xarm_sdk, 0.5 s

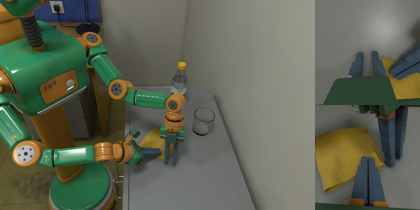R 461 136 20, 29 79 -54, 94 -34 1, 1. L 518 141 15, 22 -27 -94, -87 -48 -7, 16. Camera 761 -264 738, -45 57 -69, 76 65 5
right.set_servo_cartesian([460.8, 135.7, 20.4, 179.2, -57.1, 70.9])
right.set_gripper_position(6)
left.set_servo_cartesian([518.2, 140.6, 15.1, -175.9, -20.1, -62.6])
left.set_gripper_position(165)

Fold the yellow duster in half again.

right.set_servo_cartesian([461.1, 135.9, 17.6, 179.2, -57.0, 70.9])
right.set_gripper_position(74)
left.set_servo_cartesian([517.0, 139.8, 13.7, -176.2, -20.0, -62.6])
left.set_gripper_position(171)
